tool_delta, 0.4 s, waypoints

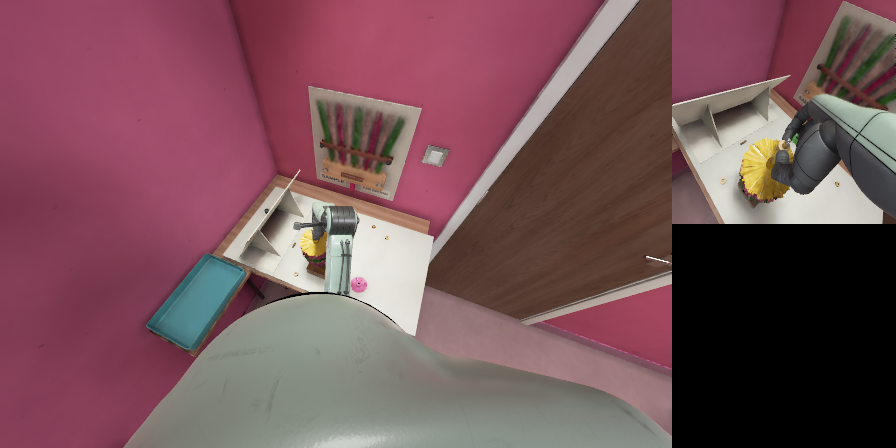R -74 659 435, -25 97 -2, -6 1 100, 6, tips 22 37 129, 25 71 131, 8 53 80, -14 51 71. Base. Head -14 55. Camera 998, 0 82 57, 100 0 0

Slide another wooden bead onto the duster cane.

R489500547499519499494t500503499i500497499m500500501r500500500 B501500501 E500500
